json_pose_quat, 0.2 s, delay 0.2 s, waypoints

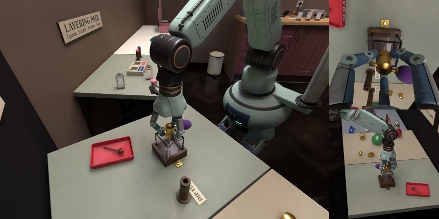R 501 65 103, -1 0 -100, -90 44 1, 29, tips 0 -22 147, 19 11 147, -19 11 148. Base. Camera 717 380 473, -43 -68 -59, -85 53 0
{"arm": {"position": [0.501, 0.065, 0.103], "rotation": [0.004, 0.531, -0.847, -0.003], "gripper": 0.029, "thumb": [0.000, -0.022, 0.147], "index": [0.019, 0.011, 0.147], "middle": [-0.019, 0.011, 0.148]}, "base": [0.000, 0.000, 0.000]}

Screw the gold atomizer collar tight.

{"arm": {"rotation": [0.000, 0.320, -0.947, -0.001], "gripper": 0.011, "thumb": [0.000, -0.005, 0.139], "index": [0.000, 0.000, 0.136], "middle": [0.000, -0.001, 0.136]}}
